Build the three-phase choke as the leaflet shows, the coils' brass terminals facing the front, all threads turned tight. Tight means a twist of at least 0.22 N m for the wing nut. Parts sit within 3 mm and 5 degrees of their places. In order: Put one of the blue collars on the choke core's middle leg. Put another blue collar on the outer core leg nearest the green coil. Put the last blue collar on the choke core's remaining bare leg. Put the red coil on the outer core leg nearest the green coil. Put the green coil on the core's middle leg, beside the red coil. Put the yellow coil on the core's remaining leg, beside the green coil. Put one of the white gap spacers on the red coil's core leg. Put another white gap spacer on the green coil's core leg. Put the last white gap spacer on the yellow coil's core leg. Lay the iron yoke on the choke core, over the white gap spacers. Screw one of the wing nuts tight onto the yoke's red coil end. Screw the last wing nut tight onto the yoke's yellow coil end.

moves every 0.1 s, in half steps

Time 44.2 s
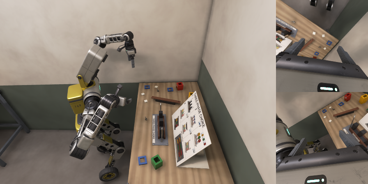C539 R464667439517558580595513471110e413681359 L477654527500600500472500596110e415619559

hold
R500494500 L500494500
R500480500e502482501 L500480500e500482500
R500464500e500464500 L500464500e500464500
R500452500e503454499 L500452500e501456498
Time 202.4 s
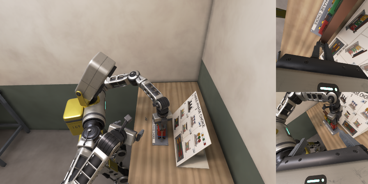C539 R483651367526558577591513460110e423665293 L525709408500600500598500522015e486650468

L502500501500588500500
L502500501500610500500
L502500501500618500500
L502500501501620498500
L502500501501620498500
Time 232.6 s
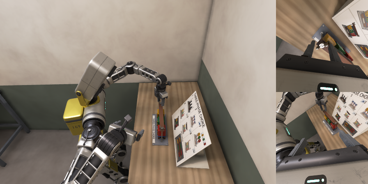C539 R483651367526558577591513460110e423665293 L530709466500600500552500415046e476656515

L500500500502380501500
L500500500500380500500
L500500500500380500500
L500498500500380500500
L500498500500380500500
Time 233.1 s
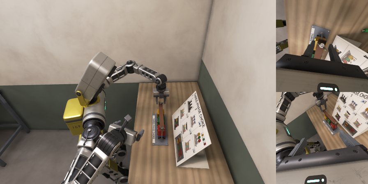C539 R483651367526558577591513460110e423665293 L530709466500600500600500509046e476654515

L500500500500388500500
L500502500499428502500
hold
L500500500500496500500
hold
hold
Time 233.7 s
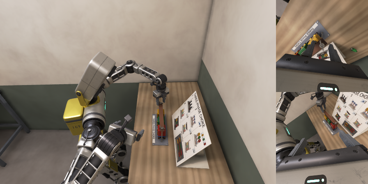C539 R483651367526558577591513460110e423665293 L530709466500600500586500550046e476653515

L500500500500502500460
L500500500500502500460
L500500500500502500462
L500500500500510500500
L500500500500550500500
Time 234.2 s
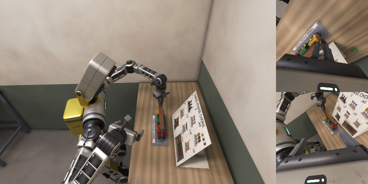C539 R483651367526558577591513460110e423665293 L529709466500600500588500547015e476654515

L500500500500592500500
L500500500500614500500
L500500500498618499500
L502500501498620499500e499502502
L502500501500620500500
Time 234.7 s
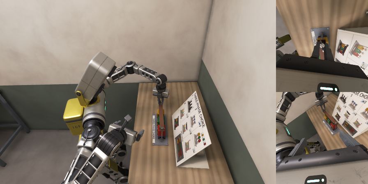C539 R483651367526558577591513460110e423665293 L529709466499600499588500452015e476655515

L502500501501620498500
L502500501499622497500
L502500501498622499500
L502500501498620499500
L502500501498620499500
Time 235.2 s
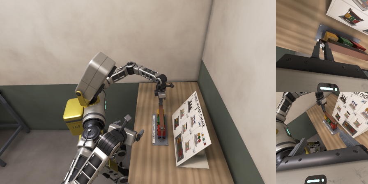C539 R483651367526558577591513460110e423665293 L529709466499600500495500400015e477657515

L503500499498620499500
L503500499498620499500
L503500499498620499500
L501500498498622499500
L501500498498622499500e500498500
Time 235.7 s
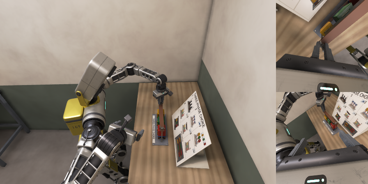C539 R483651367526558577591513461110e423665293 L529709466499600500408499461015e477659515

L501500498498620499500
L501500498498620499500
L501500498498622499500
L501500498498622499500
L501500498498620499500
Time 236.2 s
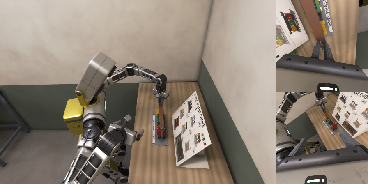C539 R483651367526558577591513460110e423665293 L529709466500600500425500566015e477660515

L500500500498620499500
L500500500498620499500
L500500500500620500500
L500500500500622500500
L500500500500614500500
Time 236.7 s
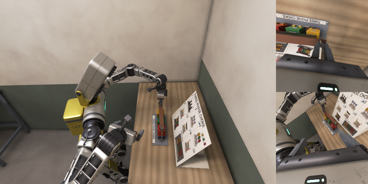C539 R483651367526558577591513460110e423665293 L530709466500600500527500596015e477662515

L500500500500570500500
L500500500500526500500
hold
hold
L500500500500450500531e500494500
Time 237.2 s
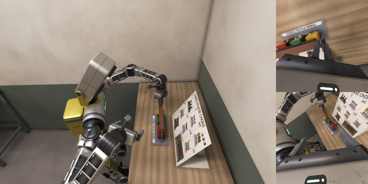C539 R483651367526558577591513460110e423665293 L529710466500600500555500583015e477662515

L500500500500400500500
L500500500500380500500
L500500500500380500500
L500500500500380500500
L500500500500380500500e497488501
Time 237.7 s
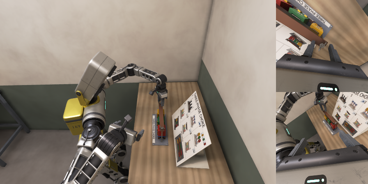C539 R483651367526558577591513460110e423664293 L530710466500600500457500590046e477661515

L500500500500380500500
L500498500500380500500
L500500500499380502500
L500500500499380502500
L500500500500378500500
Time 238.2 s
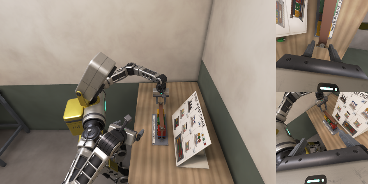C539 R483651367526558577591513461110e423665293 L529710466499600499400499501046e477659515

L500500500500378500500
L500500500500380500500
L500500500502380501500
L500500500502380501500
L500500500500380500500
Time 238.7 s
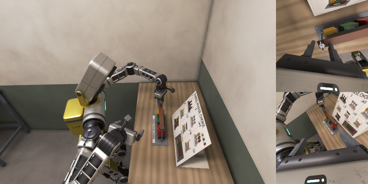C539 R483651367526558577591513460110e423665293 L529709466500600500456500410046e477658515

L500500500500380500500
L500500500500380500500e497486501
L500500500500380500500
L500500500500380500500
L500500500501378503500
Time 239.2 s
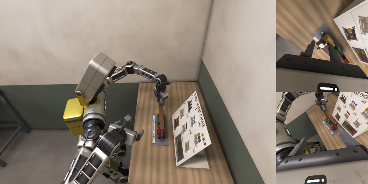C539 R483651367526558577591513460110e423665293 L530710466500600500561499421046e476656515

L500500500501378503500
L500500500500380500500
L500500500500380500500
L500500500500380500500
L500500500502388501500
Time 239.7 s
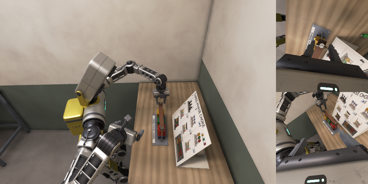C539 R483651367526558577591513460110e423665293 L530710466500600499598500521046e476654515

L500500500500430500500
L500500500500474500500
hold
hold
L500500500500502500460
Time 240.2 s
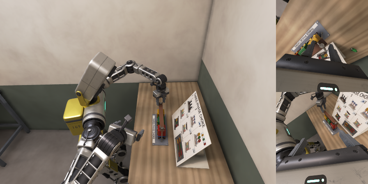C539 R483651367526558577591513460110e423665293 L530710466500600500586500550046e476654515

L500500500500502500460
L500500500500504500460
L500500500500504500492
L500500500500502500492
L500500500500510500492
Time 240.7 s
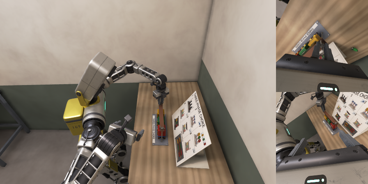C539 R483651367526558577591513460110e423665293 L529710466500600500588500548015e476654515

L500500500500548500500
L500500500500590500500
L500500500500612500500
L500500500500618500500e500502500
L502500501498620499500
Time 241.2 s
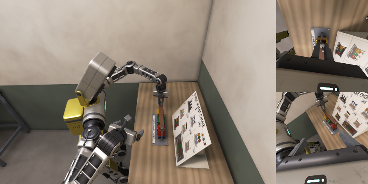C539 R483651367526558577591513460110e423665293 L529710466500600500592500462015e476655515

L502500501498620499500
L502500501500620500500
L502500501501620498500
L502500501498620499500
L502500501498622499500
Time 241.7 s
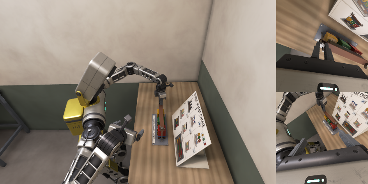C539 R483651367526558577591513460110e423665293 L529710466499600500506500400015e477657515

L502500501498622499500
L503500499498620499500
L503500499498620499500e500500500
L503500499498620499500
L501500498498620499500
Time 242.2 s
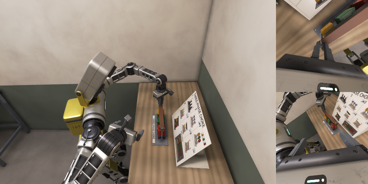C539 R483651367526558577591513461110e423665293 L529710466499600500413499451015e477658515

L501500498498622499500
L501500498498622499500
L501500498498620499500
L501500498498620499500
L501500498498622499500
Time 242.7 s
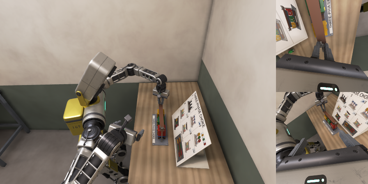C539 R483651367526558577591513460110e423665293 L529710466500600500418500557015e477660515

L501500498498622499500
L500500500498620499500
L500500500498620499500e499498502
L500500500500620500500
L500500500500620500500
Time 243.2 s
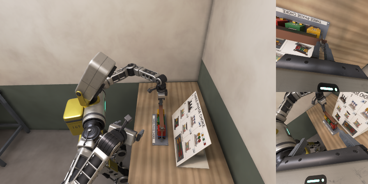C539 R483651367526558577591513460110e423665293 L530710466500600500515500599015e477661515

L500500500500612500500
L500500500500572500500
hold
L500500500500504500500
hold
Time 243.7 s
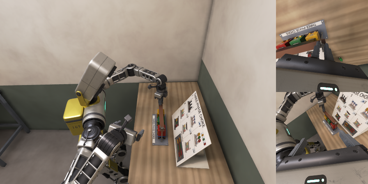C539 R483651367526558577591513460110e423665293 L529710466500600500555500583015e477662515

L500500500500492500531
L500500500500450500500
L500500500500406500500
L500500500500384500500
L500500500500380500500
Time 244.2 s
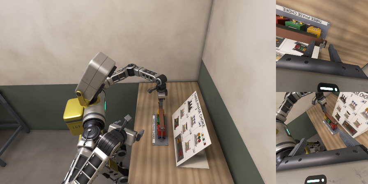C539 R483651367526558577591513460110e423665293 L530710466500600500489500599046e477661515

L500500500500380500500e500494500
L500500500500380500500
L500500500500380500500
L500500500500380500500
L500500500500380500500
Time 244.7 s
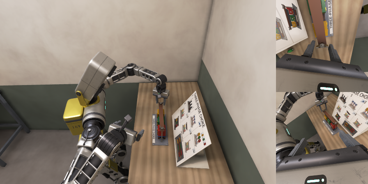C539 R483651367526558577591513460110e423665293 L530710466500600500406500534046e477660515

L500500500500380500500e497488501
L500500500500380500500
L500500500500380500500
L500500500500380500500
L500500500500380500500
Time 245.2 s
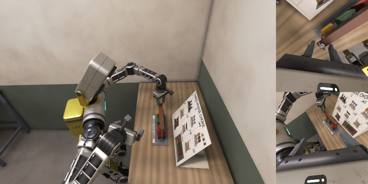C539 R483651367526558577591513461110e423665293 L529710466500600500428500430046e477659515

L500500500500380500500
L500500500499380502500
L499500502499378502500
L500500500502378501500
L500500500502380501500
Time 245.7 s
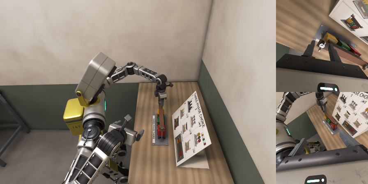C539 R483651367526558577591513460110e423665293 L529710466500600500532500405046e477658515

L500500500500380500500e497486501
L500500500500380500500
L500500500500380500500
L500500500500380500500
L500498500500380500500
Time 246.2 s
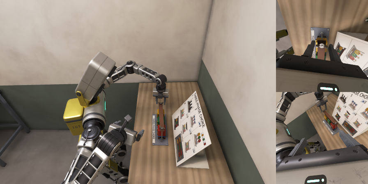C539 R483651367526558577591513460110e423665293 L529710466500600500599500487046e476655515

L500500500500380500500
L500500500501388503500
L500500500501430503500
L500500500500474500500
hold
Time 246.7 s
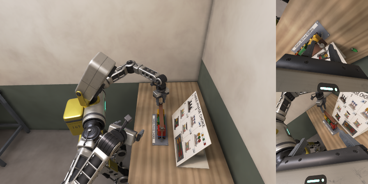C539 R483651367526558577591513460110e423665293 L529710466500600500587500550046e476654515

hold
L500500500500502500460
L500500500500502500460
L500500500500502500460
L500500500500504500491
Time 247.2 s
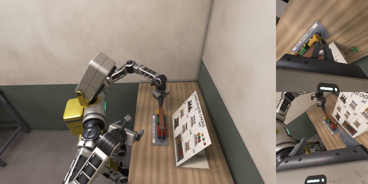C539 R483651367526558577591513460110e423665293 L529710466500600500587500549015e476654515

L500500500500504500492
L500500500500512500492
L500500500500550500492
L500500500500590500500
L500500500500612500500
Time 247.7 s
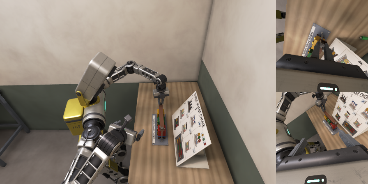C539 R483651367526558577591513461110e423665293 L529710466500600500600500506015e476655515

L502500501500614500500
L502500501500588500500
L502500501500560500500
L502500501500546500500
L502500501498542499500
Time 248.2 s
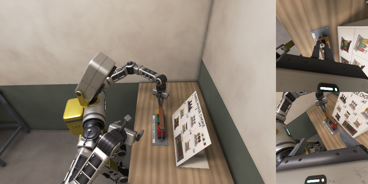C539 R483651367526558577591513460110e423665293 L529710466499600500582500443015e477656515

L502500501498542499500
L502500501501542498500
L502500501501540498500
L502500501500540500500
L502500501500542500500
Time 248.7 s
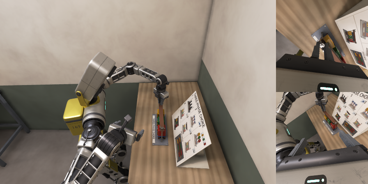C539 R483651367526558577591513460110e423665293 L529710466499600500557500418015e477657515

L502500501498542499500
L502500501498542499500e500494500
L502500501499548497500
L502500501499574497500
L502500501500598500500
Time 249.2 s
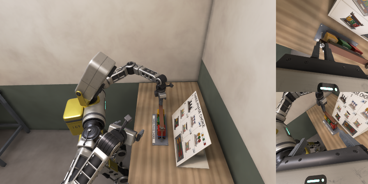C539 R483651367526558577591513460110e423665293 L529710466500600500507500400015e477657515

L502500501500586500500
L503500499498560499500
L503500499498546499500
L503500499498542499500
L503500499498542499500
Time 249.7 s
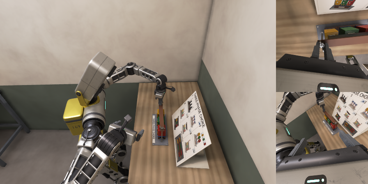C539 R483651367526558577591512460110e423665293 L529710466499600500457500410015e477658515

L503500499498548499500
L503500499498574499500
L503500499498604499500
L503500499498620499500
L501500498498624499500
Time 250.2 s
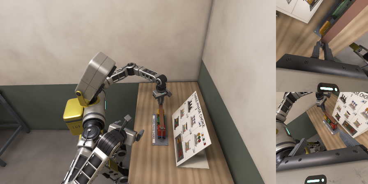C539 R483651367526558577591513460110e423665293 L529710466500600501404500471015e477659515

L501500498498624499500
L501500498498618499500
L501500498497590501500
L501500498497560501500
L501500498498546499500
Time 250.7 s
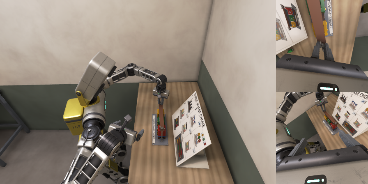C539 R483651367526558577591513461110e423665293 L529710466500600500413499549015e477661515

L501500498498542499500
L501500498498542499500
L501500498497542501500
L501500498497542501500
L500500500500542500500e501492498
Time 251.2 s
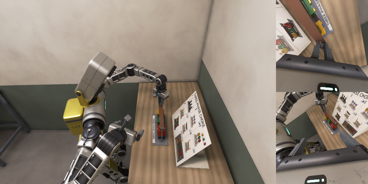C539 R483651367526558577591513460110e423665293 L529710466500600500437500577015e477661515

L500500500500542500500
L500500500500542500500
L500500500500542500500
L500500500500548500500
L500500500498576499500
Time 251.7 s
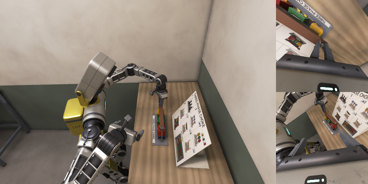C539 R483651367526558577591513460110e423665293 L530710466500600500473500596015e477661515

L500500500498606499500
L500500500500620500500
L500500500500614500500
L500500500500574500500
L500500500500530500500
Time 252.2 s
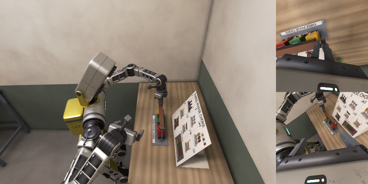C539 R483651367526558577591513460110e423665293 L529710466500600500554500584015e477662515

hold
hold
L500500500500456500531
L500500500500412500500
L500500500500394500500
